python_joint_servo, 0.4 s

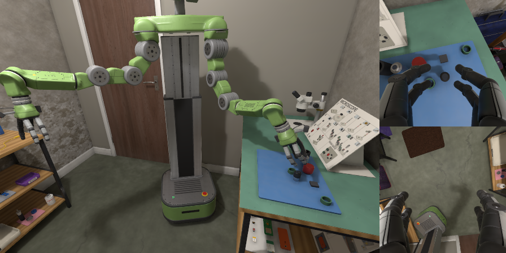R joints 58 44 41 17 147 121 -152, 432 -698 996, 15 2 -99, -58 -81 -10, 126, tips 18 -74 147, 18 74 147, -18 74 147, -18 -74 147. L joints 20 8 28 68 135 89 -85, 600 462 879, 35 45 -82, 78 -62 -1, 46, tips 19 31 147, 18 -31 147, -18 -31 147, -18 31 147. Torso joints 739. Base. Camera 1193 -79 1348, -90 9 -42, 11 99 -3
right.servo_j([1.017, 0.767, 0.707, 0.291, 2.560, 2.108, -2.661])
right.gripper.move(0.126)
right.move_thumb(0.018, -0.074, 0.147)
right.move_index(0.018, 0.074, 0.147)
right.move_middle(-0.018, 0.074, 0.147)
right.move_ring(-0.018, -0.074, 0.147)
left.servo_j([0.343, 0.136, 0.497, 1.194, 2.363, 1.559, -1.477])
left.gripper.move(0.046)
left.move_thumb(0.019, 0.031, 0.147)
left.move_index(0.018, -0.031, 0.147)
left.move_middle(-0.018, -0.031, 0.147)
left.move_ring(-0.018, 0.031, 0.147)
torso.move(0.739)
base.move(0.000, 0.000, 0.000)

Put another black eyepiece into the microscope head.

right.servo_j([1.018, 0.768, 0.706, 0.291, 2.560, 2.108, -2.661])
left.servo_j([0.337, 0.160, 0.461, 1.165, 2.389, 1.495, -1.438])
left.gripper.move(0.045)
